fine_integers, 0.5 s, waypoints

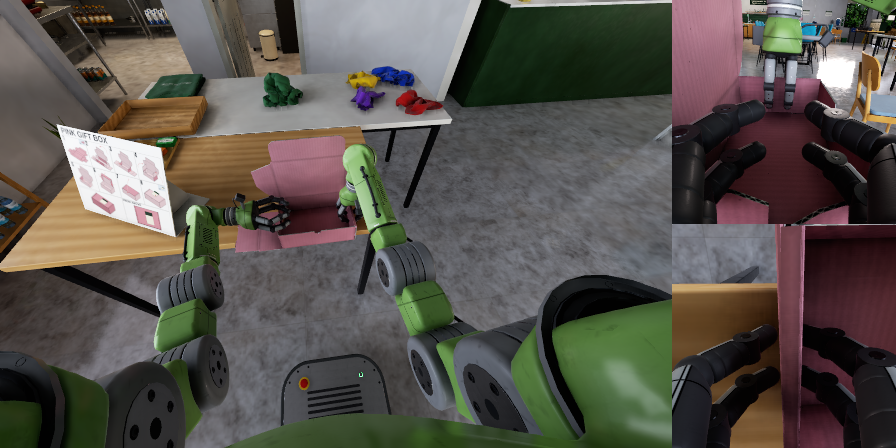R 600 -123 831, 3 4 -100, -3 100 4, 11, tips 19 -12 146, 18 15 146, -18 15 147, -18 -12 147. L 587 97 897, 2 -100 -6, -100 -2 1, 28, tips 19 22 147, 18 -22 146, -18 -22 146, -18 23 147. Base. Camera 108 -8 1464, 59 -7 -81, -12 -99 0
60033,-12288,83131,-444,31050,670,1099,1873,-1192,14644,1842,1507,14632,-1842,1508,14685,-1842,-1167,14665,58702,9721,89654,12770,-12376,11819,2825,1863,2231,14665,1842,-2194,14618,-1842,-2194,14629,-1842,2309,14725,0,0,0

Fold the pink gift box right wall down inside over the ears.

60112,-12353,83270,-414,31045,1336,1267,1873,-1401,14645,1842,1538,14628,-1842,1429,14685,-1842,-1379,14666,58708,9686,89642,12761,-12357,11838,2788,1863,2246,14585,1842,-2117,14662,-1842,-2199,14628,-1842,2212,14632,0,2,0
